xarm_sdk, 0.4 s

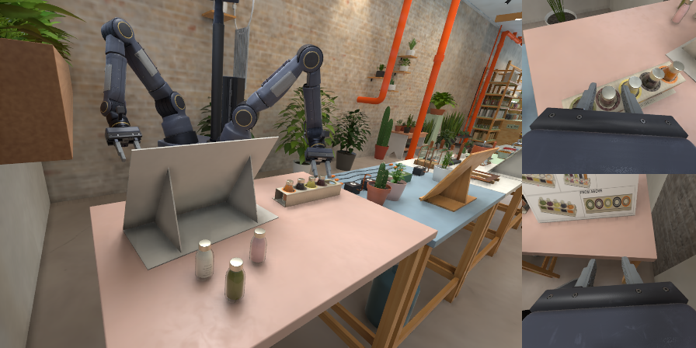R 424 -68 130, 32 69 -64, 91 -42 0, 46. L 78 567 92, 69 36 -63, 46 -89 0, 46. Base. Camera 1058 657 403, -89 -32 -33, -37 93 9
right.set_servo_cartesian([424.4, -68.0, 129.5, -180.0, -49.9, 65.1])
right.set_gripper_position(359)
left.set_servo_cartesian([77.6, 567.5, 92.1, -179.7, -51.2, 27.1])
left.set_gripper_position(354)
base.move(0.0, 0.0, 0.0)

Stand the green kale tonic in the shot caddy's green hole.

right.set_servo_cartesian([424.3, -68.7, 129.6, -179.9, -49.9, 65.0])
left.set_servo_cartesian([115.0, 574.5, 137.0, -179.6, -51.0, 22.0])
